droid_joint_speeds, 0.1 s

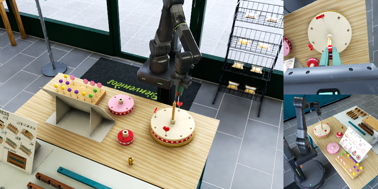R joints -45 29 88 -2 63 60, 442 282 287, 4 -1 -100, 24 97 0, 8. Torso joints 531. Base. Camera 1646 633 1346, -68 -33 -65, -43 90 -1

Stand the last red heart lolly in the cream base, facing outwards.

[-0.23, 0.41, -0.51, 0.00, 0.09, -0.17, 1.00, 0.000, 0.000, 0.000, 0.00]
